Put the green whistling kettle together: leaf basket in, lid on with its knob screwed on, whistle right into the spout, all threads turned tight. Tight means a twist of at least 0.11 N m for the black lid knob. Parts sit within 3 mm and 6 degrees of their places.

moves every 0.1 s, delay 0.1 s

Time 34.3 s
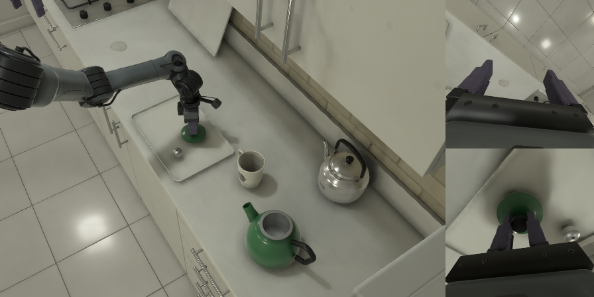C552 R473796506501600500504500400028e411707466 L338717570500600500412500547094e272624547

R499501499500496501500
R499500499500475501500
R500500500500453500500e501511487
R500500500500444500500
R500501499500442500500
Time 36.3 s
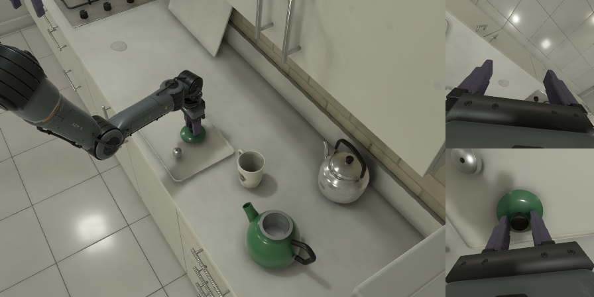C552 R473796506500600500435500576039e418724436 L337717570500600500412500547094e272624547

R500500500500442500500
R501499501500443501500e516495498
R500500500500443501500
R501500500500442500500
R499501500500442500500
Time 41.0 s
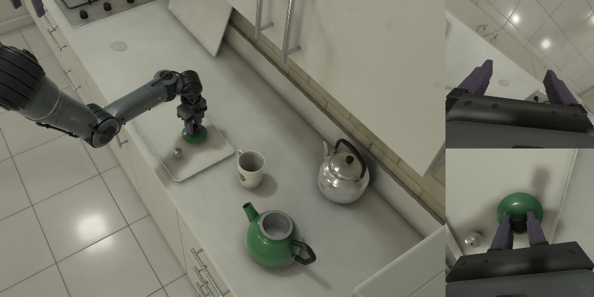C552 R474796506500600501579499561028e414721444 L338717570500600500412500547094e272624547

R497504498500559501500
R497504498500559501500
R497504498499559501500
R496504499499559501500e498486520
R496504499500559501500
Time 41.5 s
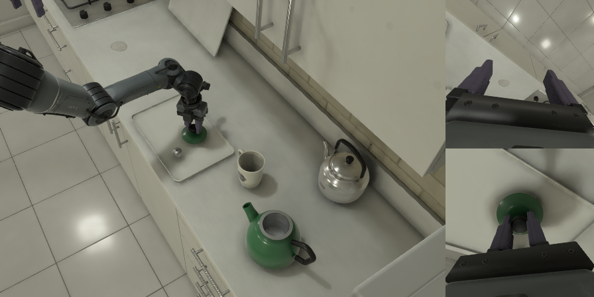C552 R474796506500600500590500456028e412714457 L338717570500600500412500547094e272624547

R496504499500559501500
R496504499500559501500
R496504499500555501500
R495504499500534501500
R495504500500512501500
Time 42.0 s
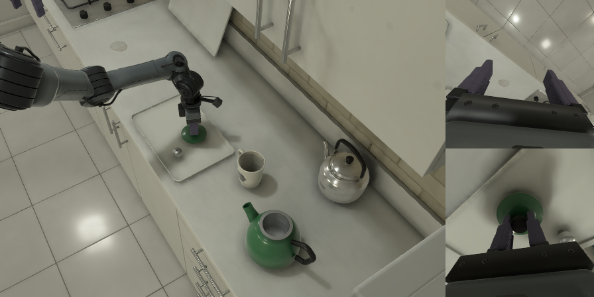C552 R474796505501600500508500400028e412706467 L338717570500600500412500547094e272624547

hold
hold
R498502500500500501511
R499500500500496501500
R499500499500476500500e499508492
R500500499501454500500
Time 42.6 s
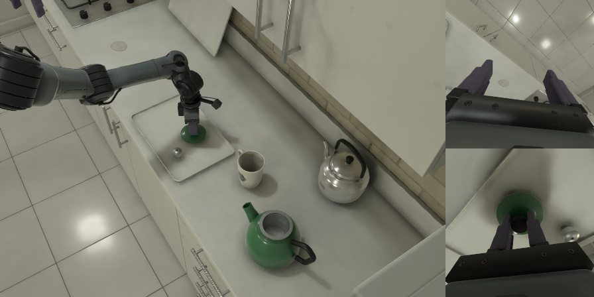C552 R473796505500600500504500400028e412706467 L337717569500600500412500547094e272624547

R500501499500444500500
R501500501500442500500e501514483
R500500500500442500500
R499501499500442500500
R500500500500442501500
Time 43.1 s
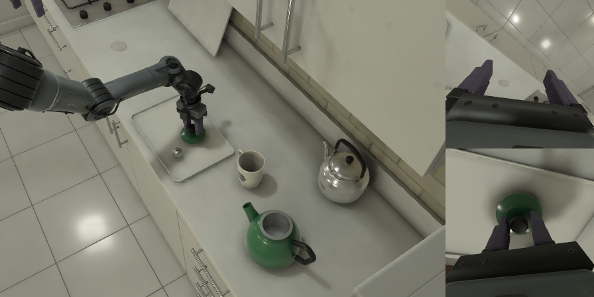C552 R473796505501600500582499442039e412713459 L337717570500600500412500547094e272624547

R500500500500442501500e503514476
R500500500501442500500
R499501499501443500500
R501500501501443500500
R501500501500443500500
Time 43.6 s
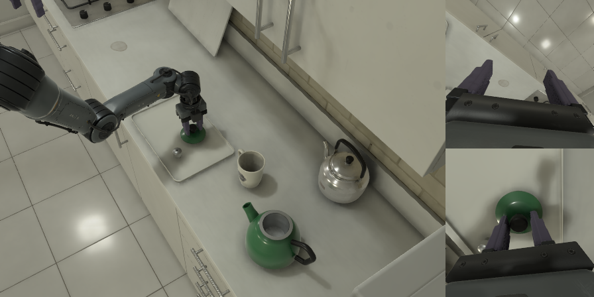C552 R473796505500600500588500548039e413720446 L337717569500600500412500547094e272624547

R500500500500442500500
R500500499500442501500
R500500500500443501500
R501500500501443500500
R500500500501442500500
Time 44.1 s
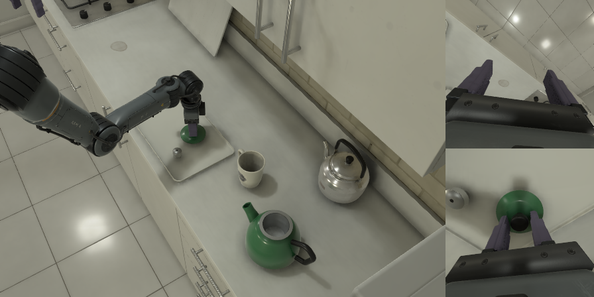C552 R473796505500600499485501599039e416723438 L337717569500600500412500547094e272624547

R500500500500442500500
R501500500500443501500
R500500500500443501500
R500500500500442500500
R499500501500442500500
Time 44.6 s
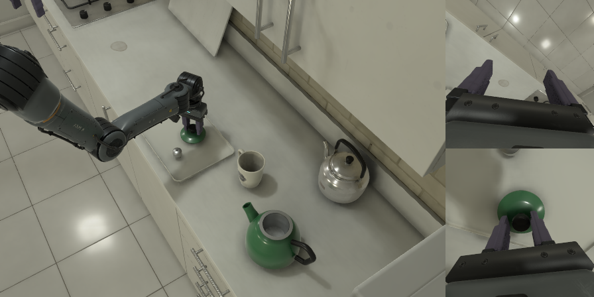C552 R473796505500600500405500531039e421723434 L337717569500600500412500547094e272624547

R500500500500443501500
R501499500500443501500
R500500500500442501500
R500500500500443500500
R500500501500443500500
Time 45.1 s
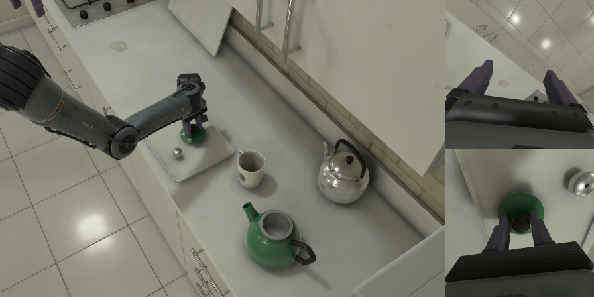C552 R473796505501600500423500436039e430720434 L337717569500600500412500547094e272624547

R500500500500442501500
R500500500500442501500
R501500500500443500500
R500500500500443500500
R500499500500444501478
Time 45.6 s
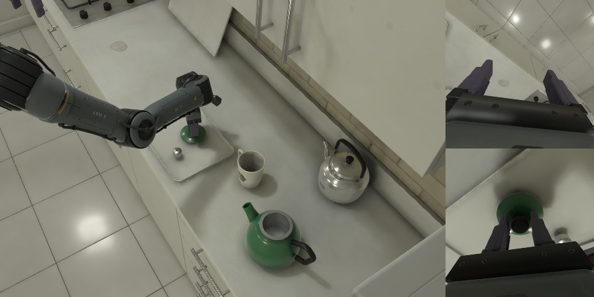C552 R473797505501600500533500406039e443712435 L337717569500600500412500547094e272624547

R500499500500455501500
R500500500500468500500
R500501500500483500500
hold
hold
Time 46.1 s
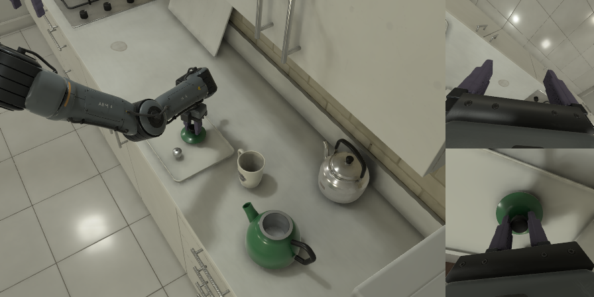C552 R473797505500600500588500452029e449707436 L337717569500600500412500547094e272624547

R500499500500500500500
hold
R500500500
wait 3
R499502500500512500500e494506498
R499503499500526500500
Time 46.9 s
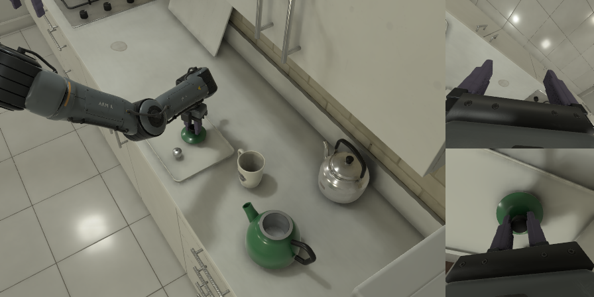C552 R473797505500600500588500453028e449707436 L337717569500600500412500547094e272624547

R498504499500540500500
R499504499500551500500
R498504499500556500500
R498504499500555500500e480515496
R498504499500542500500
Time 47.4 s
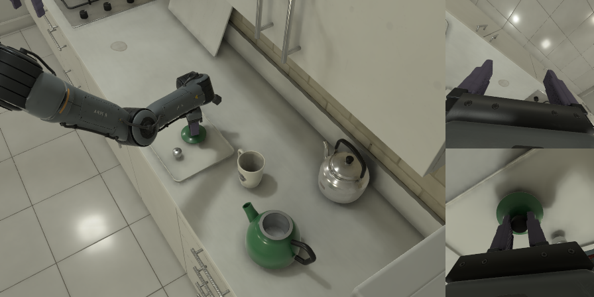C552 R473797505501600500519500402028e443712435 L338717569500600500412500547094e272624547

R498504499500527501500
R500500500500492500500
hold
hold
hold
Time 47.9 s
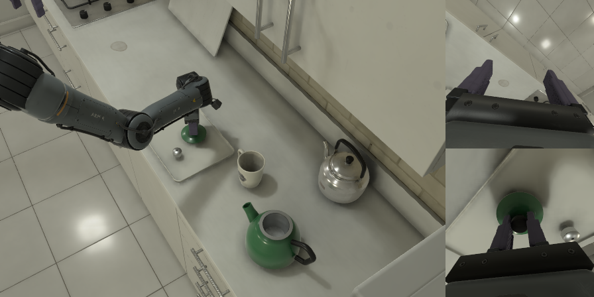C552 R473797505501600500503500400028e440714435 L337717570500600500412500547094e272624547

hold
R499500500500501500511
hold
R500500500500500500500
hold
hold
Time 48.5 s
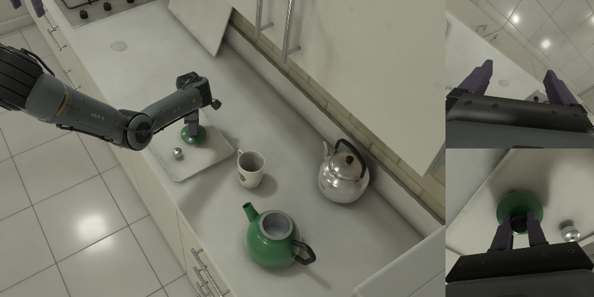C552 R473797505500600500503500400034e440714435 L337717569500600500412500547094e272624547

hold
R500500500500493500500
R500500500500472500500
R501500500500454500500
R501499500500447500500
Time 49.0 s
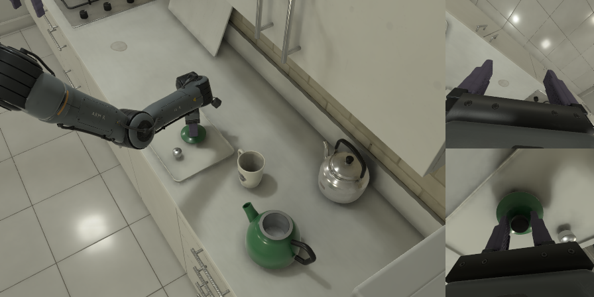C552 R473797505501600500521500402039e442713435 L337717569500600500412500547094e272624547

R500499500500449500478e512490501
R500500500500459500500
R499500500500472501500
R500500500500487500500
R500500500500497500500
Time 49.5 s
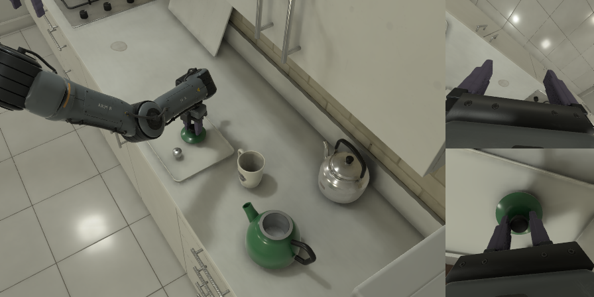C552 R473796505501600500586500449030e448707436 L337717569500600500412500547094e272624547

hold
hold
R500500500500500500500
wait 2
R499502499500512500500
R499504499500525500500
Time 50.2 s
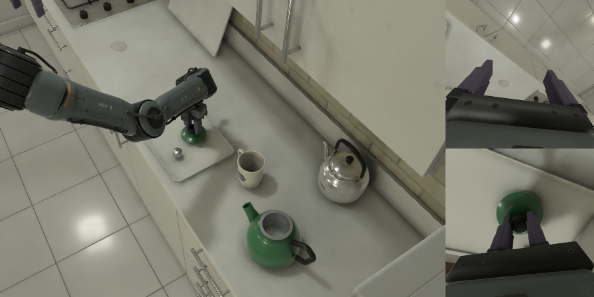C552 R473796505501600500588500452028e449707436 L337717569500600500412500547094e272624547

R498504499500539500500
R498504499500547500500e485513497
R498505499500539500500
R498505499500526500500
R499500500500493500500
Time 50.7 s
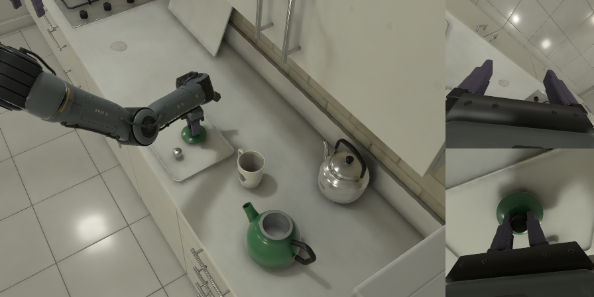C552 R473797505501600500540500408028e443712435 L338717569500600500412500547094e272624547

hold
hold
hold
hold
R500503499500512500500
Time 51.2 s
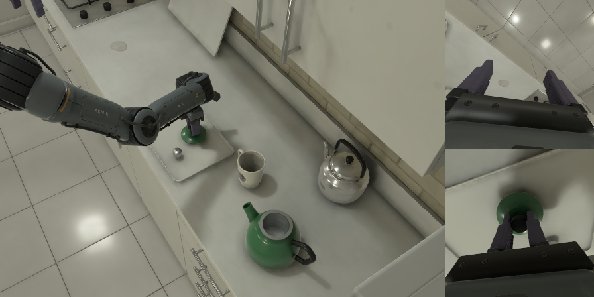C552 R473797505501600500546500411028e444711435 L337717569500600500412500547094e272624547

R499504498500526500500
R498505498500541500500
R498505498500552500500e479514498
R498506498500557500500e476515498
R497506498500558500500e477514498
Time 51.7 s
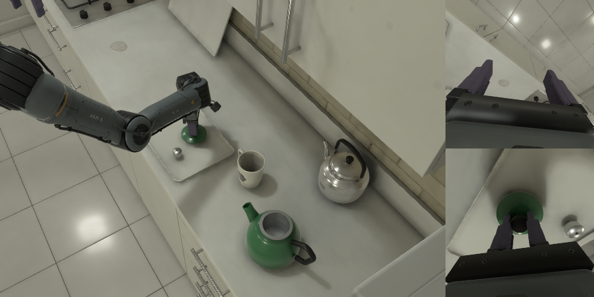C552 R473797505501600500490500400028e438715434 L338717570500600500412500547094e272624547

R497507498500559501500e477513498
R497507498501559501500
R497508498500558500500
R497508498500558500500
R497509498500559500500
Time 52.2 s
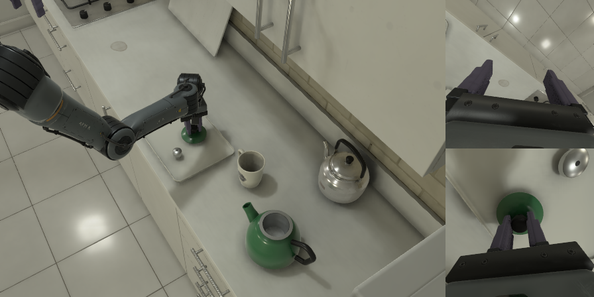C552 R473797505500600499404500474028e426721434 L338717570500600500412500547094e272624547

R497509498500559500500
R497509497500558501500
R497510497500558501500
R497510497500559500500
R497510497500559500500
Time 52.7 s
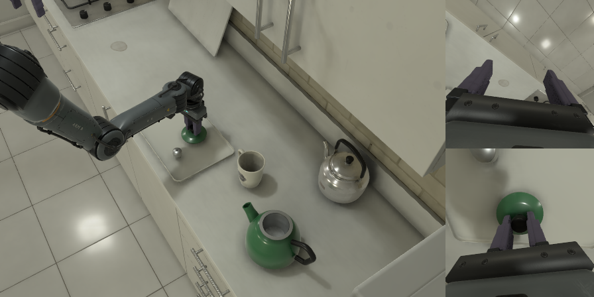C552 R473797505499600500433500574028e419723435 L338717570500600500412500547094e272624547

R497511497500558501500
R497511497500558501500
R495511496499559501500
R494511496499557501500
R494512496499543501500
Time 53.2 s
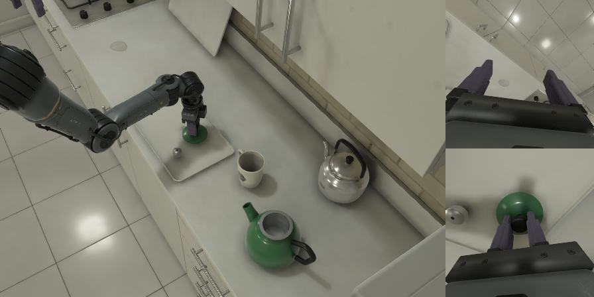C552 R474797505500600501535499594028e414722441 L338717570500600500412500547094e272624547

R494512495499528501500
R494512495499521501500
R495512495499521501500
R495512495499521501500
R495512495499523501500
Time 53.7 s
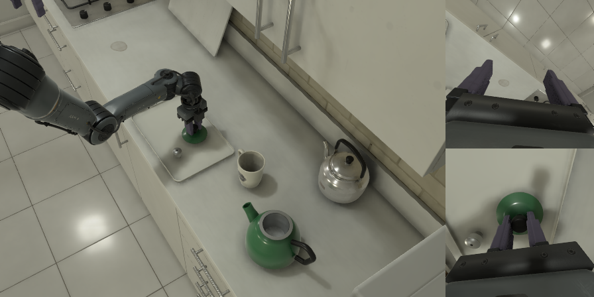C552 R474797505500600501576499565028e413720446 L338717570500600500412500547094e272624547

R494512495499536501500
R494512495500547501500
R493512495499533501500
R493512495499513501500
hold
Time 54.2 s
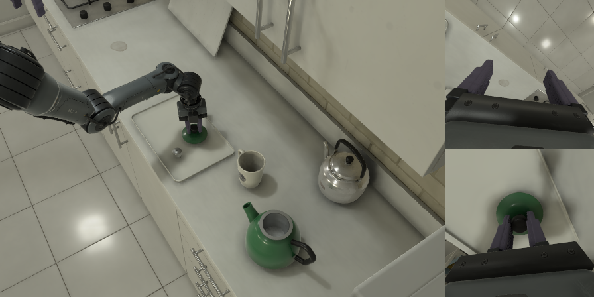C552 R474797505501600502599498514028e411717453 L338717570500600500412500547094e272624547

hold
R495496494499496501500
R497479492499490500500e504510483
R509460487501484498500e512514469
R517453478503480497500e521514457
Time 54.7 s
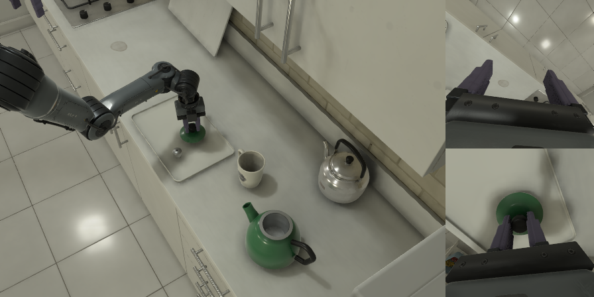C552 R473793503501600501598498521028e411719450 L337717569500600500412500547094e272624547

R520459467503480497500e524513451
R523466461502481497500e522509451
R527472457501482496500
R529476455500484495500
R528479453499486495500
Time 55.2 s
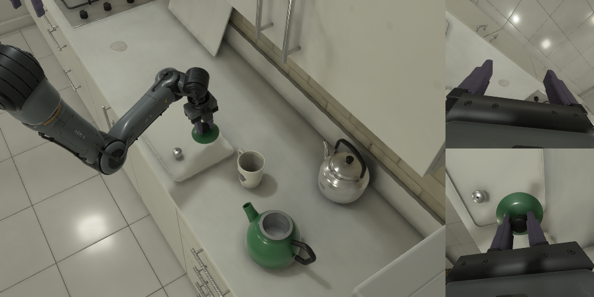C552 R486771483508599507582490556028e422725425 L337717569500600500412500547094e272624547

R529481452499487496500
R530484452499489496500
R530486452498490496500
R530487451497491496500
R530488450497493497500
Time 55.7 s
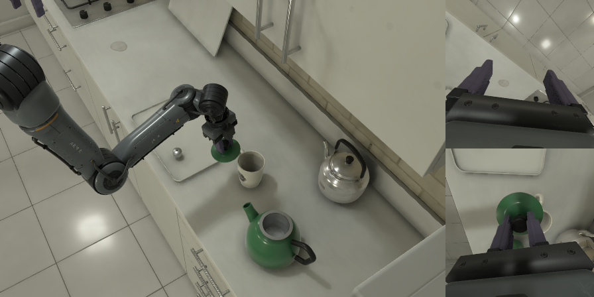C552 R502762456514599507566485573028e425726411 L337717569500600500412500547094e272624547

R530489450497494498500
R530491450496495498500
R530492450496496499500
R529493450497496500500
R529494450497497503500
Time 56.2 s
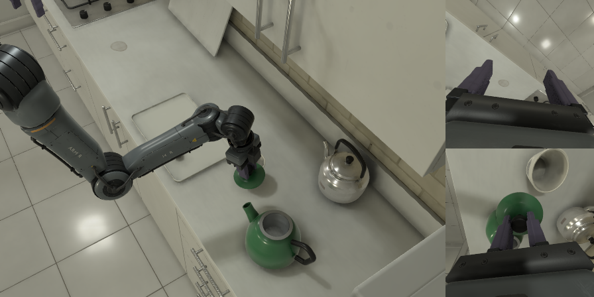C552 R519756429516599503558488581028e430724406 L337717569500600500412500547094e272624547

R528497449497498505500
R528500449498499507500
R525505453499499508500
R519512465499500507500
R511517479500500506500
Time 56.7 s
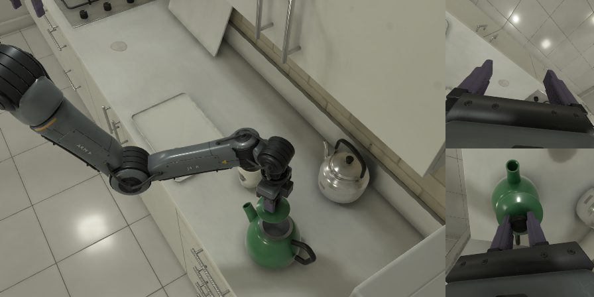C552 R534757402504600500556498583028e444716404 L338717569500600500412500547094e272624547

R504513491
hold
hold
hold
hold
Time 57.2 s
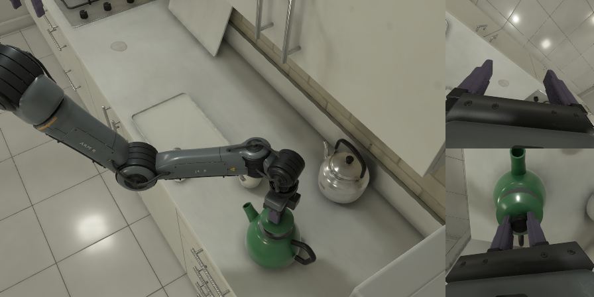C552 R536761398500600500556500583028e449713404 L337717569500600500412500547094e272624547

R501507500
R501514501
R500515501
R500511500
R500508499
